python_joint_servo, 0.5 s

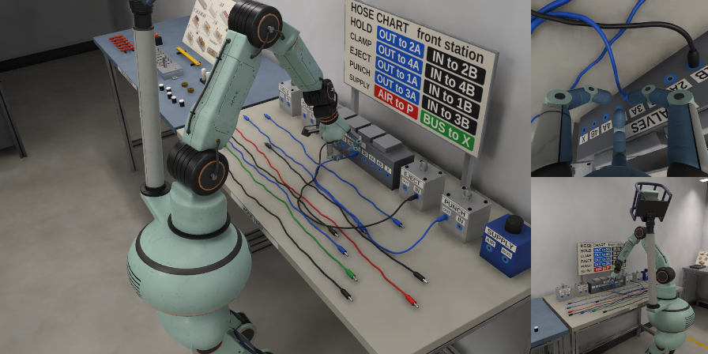R joints -14 23 117 -30 16 21, 498 96 66, 36 -3 -93, 87 36 33, 25, tips 0 -21 132, 18 11 132, -17 10 132. Torso joints 291. Base. Camera -385 -1133 1004, 36 75 -56, 88 -48 -7
arm.servo_j([-0.240, 0.397, 2.038, -0.529, 0.274, 0.361])
arm.gripper.move(0.025)
arm.move_thumb(0.000, -0.021, 0.132)
arm.move_index(0.018, 0.011, 0.132)
arm.move_middle(-0.017, 0.010, 0.132)
torso.move(0.291)
base.move(0.000, 0.000, 0.000)

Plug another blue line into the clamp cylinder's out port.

arm.servo_j([-0.308, 0.369, 2.006, -0.182, 0.332, -0.211])
arm.gripper.move(0.024)
arm.move_thumb(0.000, -0.020, 0.132)
arm.move_index(0.017, 0.010, 0.132)
arm.move_middle(-0.017, 0.010, 0.133)
